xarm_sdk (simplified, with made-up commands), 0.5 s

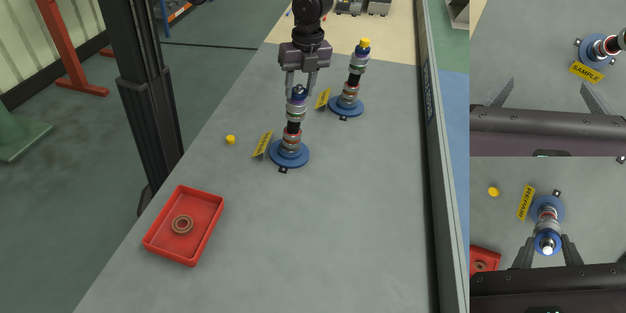R 466 -40 1043, 0 -1 -100, 80 60 0, 42. L 380 364 1021, 30 17 -94, 50 -87 0, 110. Base. Camera 648 -691 1477, -35 61 -71, 88 48 -1
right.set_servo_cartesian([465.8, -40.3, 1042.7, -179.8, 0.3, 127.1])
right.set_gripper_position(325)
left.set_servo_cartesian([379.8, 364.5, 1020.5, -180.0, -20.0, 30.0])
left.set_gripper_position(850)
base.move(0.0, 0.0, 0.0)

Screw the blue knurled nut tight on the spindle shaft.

right.set_servo_cartesian([465.8, -40.0, 1042.9, -180.3, 0.1, 64.7])
right.set_gripper_position(249)
left.set_servo_cartesian([379.7, 364.6, 1020.5, -179.9, -20.0, 30.0])
